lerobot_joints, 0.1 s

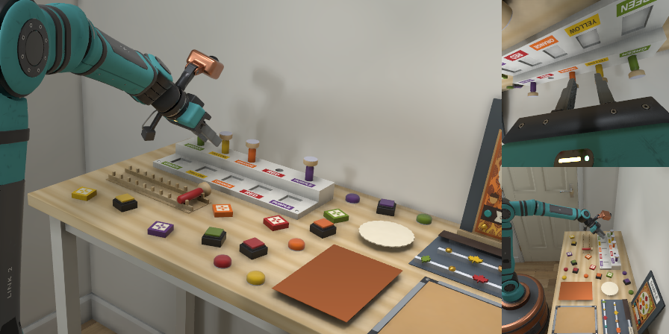R joints -22 8 104 -47 39 66, 817 196 901, 68 -22 -69, 26 96 -5, 34. Base. Camera -275 -630 1380, 78 51 -37, 56 -83 5
{"j1.pos": -22.1, "j2.pos": 7.6, "j3.pos": 104.5, "j4.pos": -46.9, "j5.pos": 39.4, "j6.pos": 65.7, "grip.pos": 31, "forward.pos": 0.0, "left.pos": 0.0, "turn_left.pos": 0.0}

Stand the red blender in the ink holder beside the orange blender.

{"j1.pos": -18.9, "j2.pos": 5.9, "j3.pos": 99.3, "j4.pos": -20.1, "j5.pos": 54.0, "j6.pos": 38.2, "grip.pos": 31, "forward.pos": 0.0, "left.pos": 0.0, "turn_left.pos": 0.0}
